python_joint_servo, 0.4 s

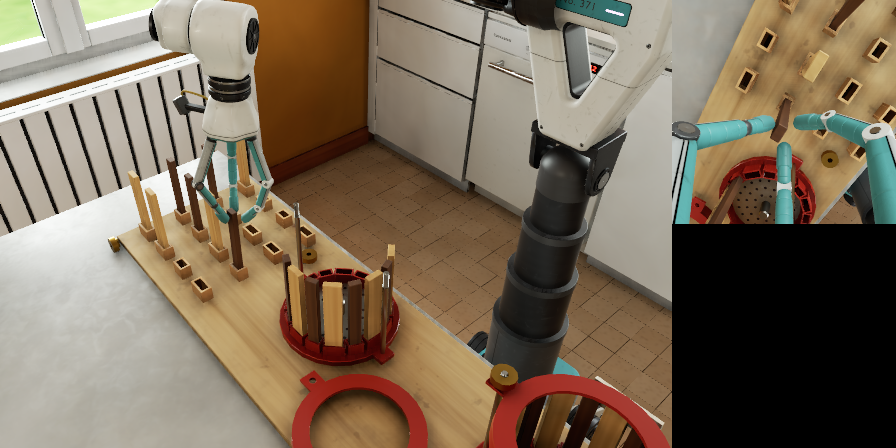R joints 109 53 -114 94 -84 76 38, 557 -254 1046, 10 0 -99, -99 -1 -10, 23, tips 0 -17 199, 15 9 200, -16 9 199. Torso joints 439. Base. Camera 906 454 1635, -48 -61 -62, -78 63 -2
arm.servo_j([1.899, 0.922, -1.989, 1.641, -1.460, 1.323, 0.663])
arm.gripper.move(0.023)
arm.move_thumb(0.000, -0.017, 0.199)
arm.move_index(0.015, 0.009, 0.200)
arm.move_middle(-0.016, 0.009, 0.199)
torso.move(0.439)
base.move(0.000, 0.000, 0.000)

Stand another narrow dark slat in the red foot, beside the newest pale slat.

arm.servo_j([1.901, 0.942, -1.991, 1.677, -1.471, 1.322, 0.681])
arm.gripper.move(0.010)
arm.move_thumb(0.000, -0.014, 0.199)
arm.move_index(0.009, 0.005, 0.200)
arm.move_middle(-0.009, 0.005, 0.199)
